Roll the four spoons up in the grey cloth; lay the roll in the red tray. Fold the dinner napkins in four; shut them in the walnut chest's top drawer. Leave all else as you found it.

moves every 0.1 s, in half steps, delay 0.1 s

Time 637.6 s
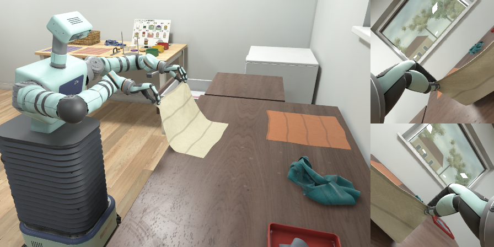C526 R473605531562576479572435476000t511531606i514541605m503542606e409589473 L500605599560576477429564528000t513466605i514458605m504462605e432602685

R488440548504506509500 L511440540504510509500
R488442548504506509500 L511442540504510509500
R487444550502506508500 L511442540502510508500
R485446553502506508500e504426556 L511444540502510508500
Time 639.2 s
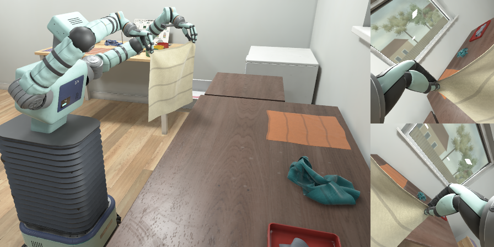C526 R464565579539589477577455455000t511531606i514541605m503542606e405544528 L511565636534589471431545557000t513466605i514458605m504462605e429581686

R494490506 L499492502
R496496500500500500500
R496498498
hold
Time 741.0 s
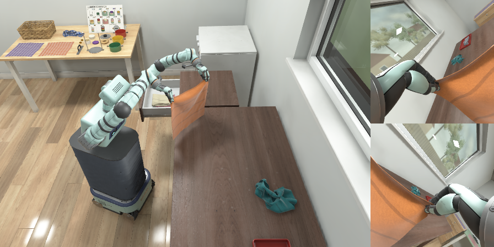C545 R475758548533590472570456443000t513534605i517544606m503539605e410737507 L531758597528590467441544568000t511469605i515460604m503460606e451764658

B538507419
B538507420
B537506421
B536506423
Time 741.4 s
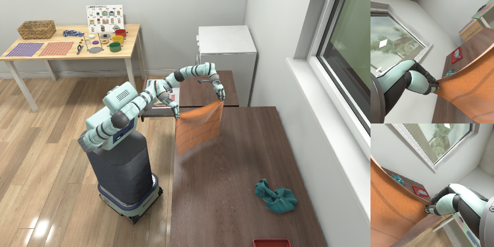C545 R483758513525590465553456428000t513534605i517544606m503539605e409737489 L549758546519590461460544581000t511469605i515460604m503460606e487764626

B535506426
B533506430
B530505435
B528505441
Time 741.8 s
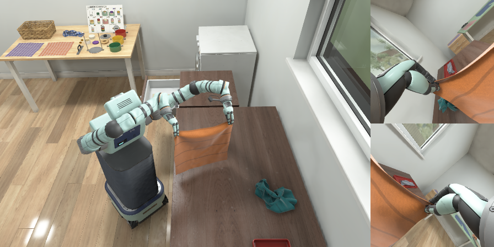C545 R482758479517590460535456417000t513534605i517544606m503539605e405737473 L554758496510590458479544588000t511469605i515460604m503460606e511764588

B525505448
B521504454
B518503461
B514503470
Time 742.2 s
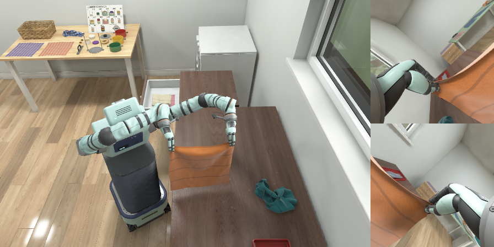C545 R477758455510590458521456413000t513534605i517544606m503539605e400737462 L550758460502590457494544590000t511469605i515460604m503460606e524764558

B510503478
B506502486
hold
hold
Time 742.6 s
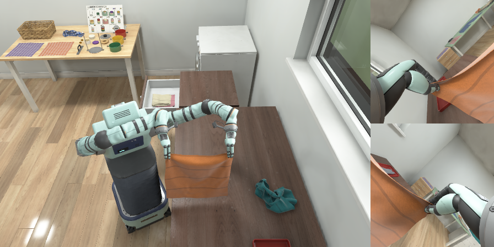C545 R473758445507590457515456411000t513534605i517544606m503539605e397737458 L547758445499590456501544590000t511469605i515460604m503460606e528764545

hold
hold
hold
hold
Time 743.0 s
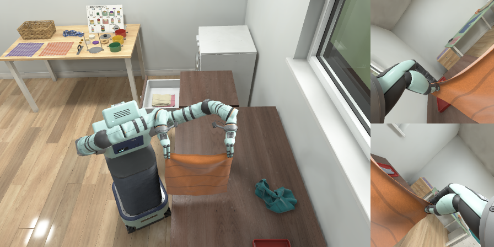C545 R473758445507590457515456411000t513534605i517544606m503539605e397737458 L547757445499590456501544590000t511469605i515460604m503460606e528764544

hold
hold
hold
hold
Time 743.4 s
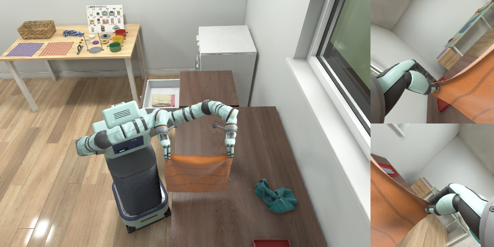C545 R473758445507590457515456411000t513534605i517544606m503539605e397737458 L547758445499590456501544590000t511469605i515460604m503460606e528764544

hold
hold
hold
hold
